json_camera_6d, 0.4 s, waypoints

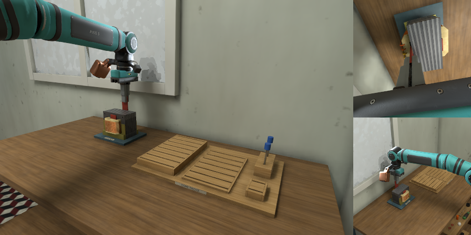R -216 -77 882, -5 95 29, -50 23 -83, 2. Camera 324, 1 -96 -27
{"arm": {"position": [-0.216, -0.077, 0.882], "rotation": [0.864, 0.190, -0.466, -0.501, 0.229, -0.835], "gripper": 0.002}}

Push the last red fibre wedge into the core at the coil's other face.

{"arm": {"position": [-0.215, -0.062, 0.886], "rotation": [0.865, 0.192, -0.464, -0.499, 0.229, -0.836], "gripper": 0.000}}
